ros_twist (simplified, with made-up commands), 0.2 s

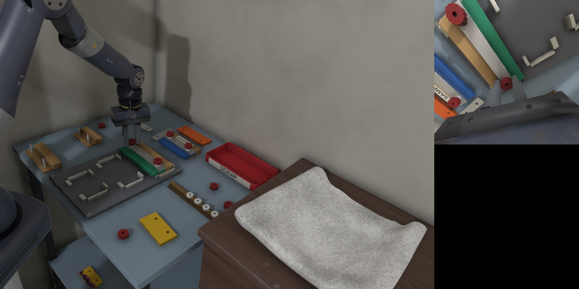R 493 -174 57, 0 0 -100, -64 77 0, 25. Camera -380 -543 652, 84 9 -53, 17 -98 10

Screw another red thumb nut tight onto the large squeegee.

twist: {linear: {x: 0.000, y: 0.000, z: 0.000}, angular: {x: 0.00, y: 0.00, z: -2.03}}
gripper: {position: 0.000}
